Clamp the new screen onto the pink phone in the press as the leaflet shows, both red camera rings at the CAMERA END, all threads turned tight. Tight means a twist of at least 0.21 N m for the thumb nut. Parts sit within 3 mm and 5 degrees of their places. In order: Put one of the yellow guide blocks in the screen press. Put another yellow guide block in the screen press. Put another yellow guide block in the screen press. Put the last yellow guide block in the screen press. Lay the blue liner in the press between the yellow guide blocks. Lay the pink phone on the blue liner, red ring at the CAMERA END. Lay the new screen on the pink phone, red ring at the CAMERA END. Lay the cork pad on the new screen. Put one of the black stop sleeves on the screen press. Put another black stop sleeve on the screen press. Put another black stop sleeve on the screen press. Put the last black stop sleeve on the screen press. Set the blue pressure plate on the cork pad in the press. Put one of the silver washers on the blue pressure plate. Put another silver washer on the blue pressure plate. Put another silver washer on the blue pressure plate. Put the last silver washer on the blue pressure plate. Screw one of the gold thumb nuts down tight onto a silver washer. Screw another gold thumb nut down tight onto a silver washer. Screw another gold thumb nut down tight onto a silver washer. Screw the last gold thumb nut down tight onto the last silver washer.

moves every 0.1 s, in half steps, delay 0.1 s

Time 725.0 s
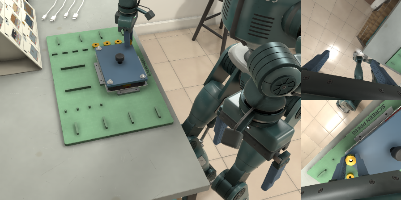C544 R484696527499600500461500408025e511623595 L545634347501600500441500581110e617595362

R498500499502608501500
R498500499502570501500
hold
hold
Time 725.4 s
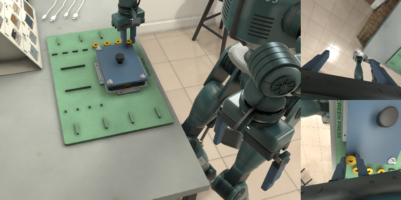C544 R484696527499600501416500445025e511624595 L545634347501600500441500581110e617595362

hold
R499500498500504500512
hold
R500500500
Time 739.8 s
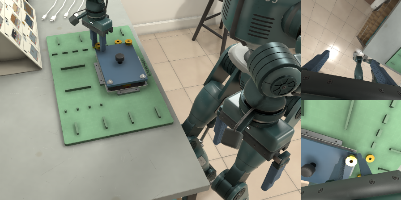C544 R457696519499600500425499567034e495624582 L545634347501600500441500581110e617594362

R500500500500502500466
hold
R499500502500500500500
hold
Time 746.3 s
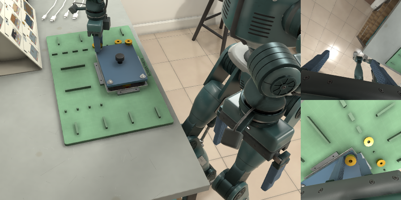C544 R457696519499600501496499600034e495625582 L545634347501600500441500581110e617593362

R500500500500386500500
R500500500500428500500
R500500500500472500500
hold
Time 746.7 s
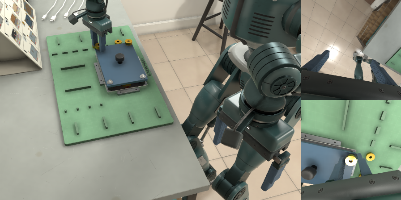C544 R457696519499600500428499570034e495625582 L545634347501600500441500581110e617593362

R500500500500500500500
hold
R500500500500500500466
hold
hold
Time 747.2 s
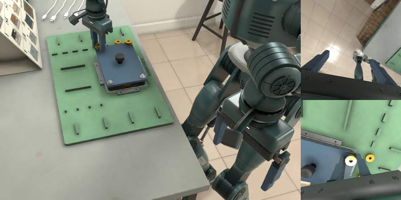C544 R457696519499600500428499569026e495625582 L545634347501600500441500581110e617593362

hold
R500500500500508500500
R500500500500550500500
R500500500500594500500
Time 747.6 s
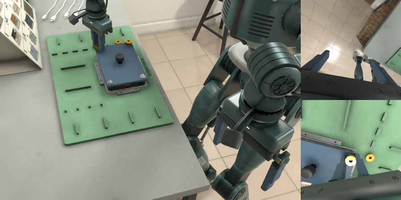C544 R457696519499600500432499573025e495625582 L545634347501600500441500581110e617593362

R500500500500616500500
R498500499500620500500
R498500499500622500500
R500500500500622500500
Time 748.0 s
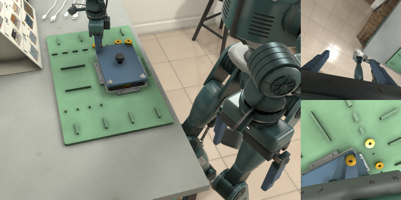C544 R457696519499600500519500598025e495625582 L545634347501600500441500581110e617593362

R499500502500622500500
R499500502500624500500
R499500502500622500500
R499500502500622500500
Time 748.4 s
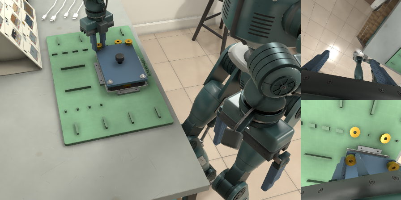C544 R457696519499600500582500557025e495625582 L545634347501600500441500581110e617593362

R499500502500622500500
R499500502500624500500
R499500502500622500500
R499500502500622500500
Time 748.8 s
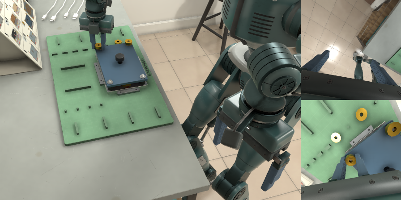C544 R457696519499600500596501473025e495626582 L545634347501600500441500581110e617593362

R499500502500622500500
R499500502500622500500e496494499
R500500500500622500500
R500500500500622500500
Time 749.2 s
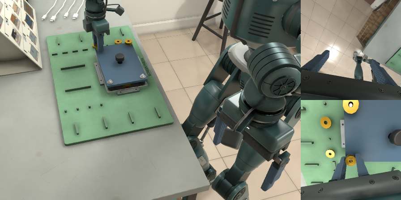C544 R457696519499600500540501409025e495626582 L545634347501600500441500581110e617593362

R500500500500622500500
R500500500500622500500
R500500500500622500500
R500500500500622500500
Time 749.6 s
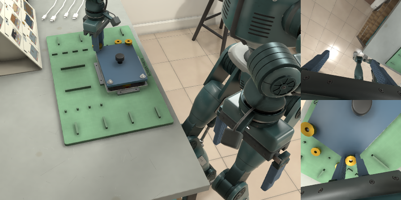C544 R457696519499600500455500411025e495626582 L545634347501600500441500581110e617593362

R500500500500622500500
R500500500500622500500
R500500500500622500500
R500500500500614500500
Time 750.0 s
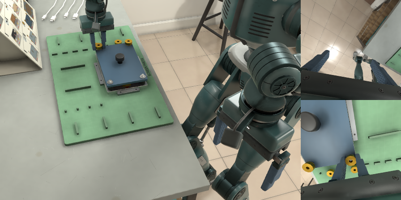C544 R457696519499600500402500478025e495626582 L545634347501600500441500581110e617593362

R500500500500572500500
R500500500500528500500
hold
hold
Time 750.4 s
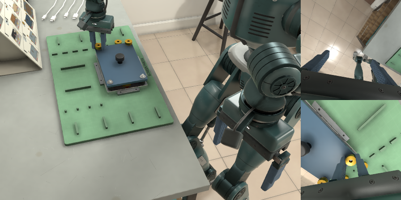C544 R457697519499600500402499522025e495626582 L545634347501600500441500581110e617593362

R500500500500500500510
R500500500500500500509
hold
hold
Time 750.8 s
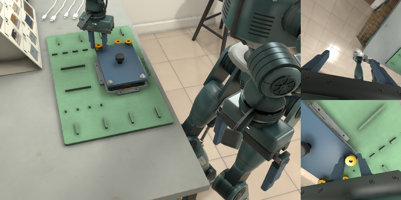C544 R457696519499600500402499522034e495626582 L545634347501600500441500581110e617593362

R500500500500492500500
R500500500500452500500
R500500500500410500500
R500500500500388500500
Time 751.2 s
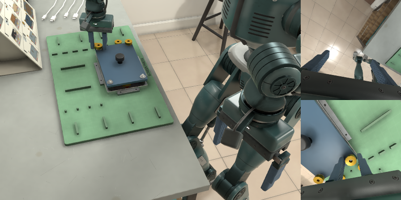C544 R457696519499600500400499499034e495626582 L545634347501600500441500581110e617593362

R500498500500384500500
R500498500500384500500e498496499
R500500500500384500500
R498500499500384500500
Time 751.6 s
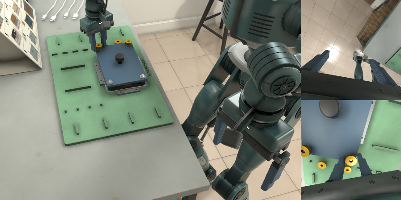C544 R457696519500600500433500425034e495626582 L545634347501600500441500581110e617593362

R500500500500382500500
R500500500500382500500
R500500500500384500500
R500500500500382500500
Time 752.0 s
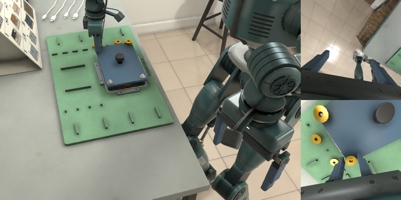C544 R457696519500600501512501401034e495626582 L545634347501600500441500581110e617593362

R500500500500382500500
R500500500500384500500
R500500500500382500500
R500500500500382500500e498492501
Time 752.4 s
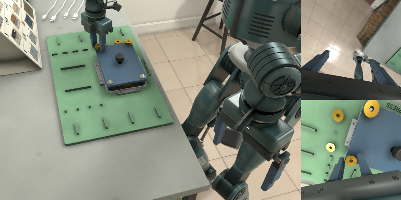C544 R457696519499600501582501443034e495626582 L545634347501600500441500581110e617593362

R500500500500384500500
R500498500500384500500
R502500501501384498500
R500500500500382500500
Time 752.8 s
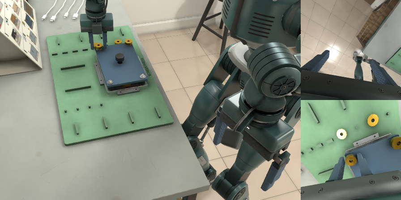C544 R457696519499600501594500534034e495625582 L545634347501600500441500581110e617593362

R500502500500382500500
R500500500500384500500
R500500500500384500500
R500500500501384498500
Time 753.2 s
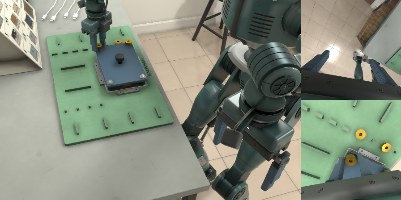C544 R457696519499600500537500593034e495625582 L545634347501600500441500581110e617593362

R500500500501382498500
R500500500500384500500
R500500500500392500500
R500500500500430500500
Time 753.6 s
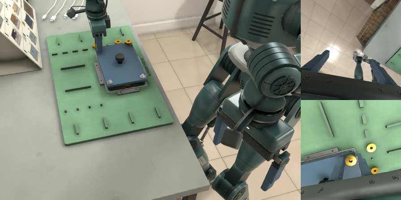C544 R457696519499600500457499590034e495625582 L545634347501600500441500581110e617593362

hold
R500500500500496500500
hold
R500500500500500500466
hold
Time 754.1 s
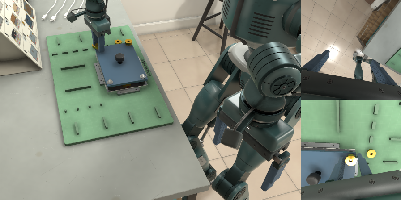C544 R457696519499600500446499584034e495626582 L545634347501600500441500581110e617593362

hold
hold
R498500499500508500500
R498500499500548500500
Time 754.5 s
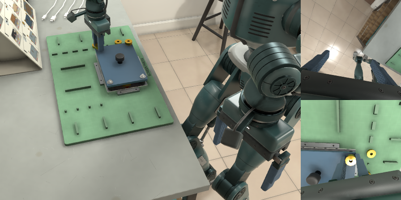C544 R457696519499600500446499584025e495626582 L545634347501600500441500581110e617593362

R498500499500590500500
R500500500500612500500
R500500500500618500500
R498500499500618500500
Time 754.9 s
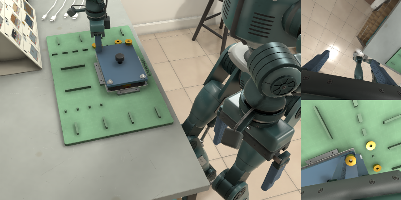C544 R457696519500600500507500600025e495626582 L545634347501600500441500581110e617593362

R498500499500616500500e498494501
R498500499500616500500
R500500500500616500500
R500500500500618500500
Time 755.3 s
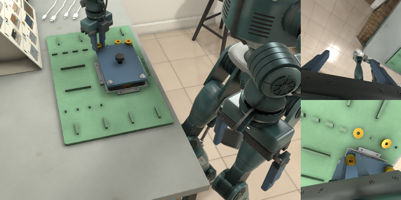C544 R457696519500600500572500569025e495625582 L545634347501600500441500581110e617593362

R500500500500618500500
R500500500500618500500
R500500500500618500500
R500500500500616500500
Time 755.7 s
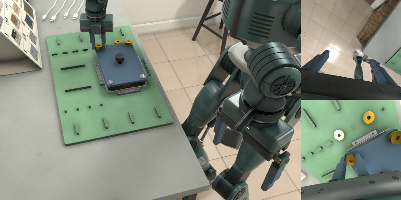C544 R457696519500600500598500481025e495626582 L545634347501600500441500581110e617593362

R500500500500616500500
R500500500500618500500
R500500500500616500500
R500500500500618500500
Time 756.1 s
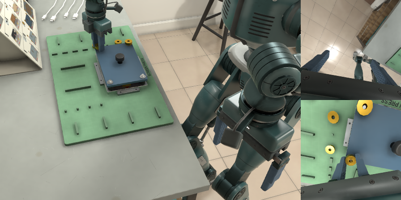C544 R457696519499600500551500414025e495626582 L545634347501600500441500581110e617593362

R500500500500618500500
R500500500500618500500
R500500500500616500500
R500500500500616500500e496494499
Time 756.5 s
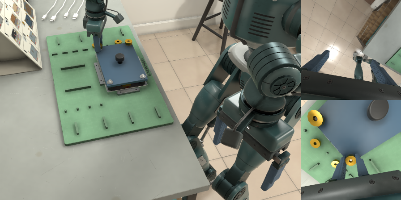C544 R457696519499600500479500402025e495626582 L545634347501600500441500581110e617593362

R500500500500616500500
R500500500500616500500
R500500500500618500500
R500500500500618500500
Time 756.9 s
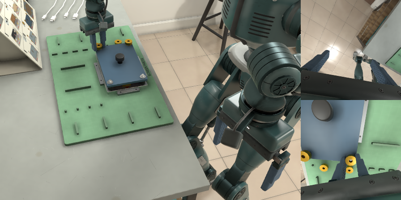C544 R457697519499600500408499460025e495625582 L545634347501600500441500581110e617593362

R500500500500610500500
R500500500500572500500
hold
hold
